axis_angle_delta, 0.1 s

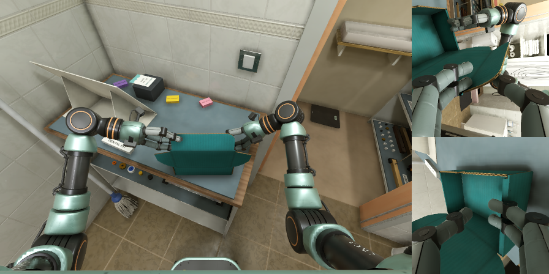R 523 -80 105, 1 75 -66, 1 -66 -75, 20, tips 0 -19 146, 12 18 147, -12 18 147. L 444 91 227, -1 -94 -34, -26 -32 91, 23, tips 0 22 146, 12 -18 147, -12 -19 147. Base. Head 0 52. Camera 122 1 657, 62 0 -79, 0 -100 0

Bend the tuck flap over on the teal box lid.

right position: -0.2 -0.1 -1.9; rotation: 0.38 0.92 -0.09 1.4; gripper: 4.8; thumb: 0.0 0.0 0.0; index: 0.0 2.4 0.3; middle: 0.0 3.0 0.3
left position: 1.0 0.0 -0.9; rotation: 0.02 0.94 0.34 9.4; gripper: 0.8; thumb: 0.0 -0.5 -0.1; index: 0.0 0.0 0.0; middle: 0.0 0.3 -0.1
base: 0.0 0.0 0.0
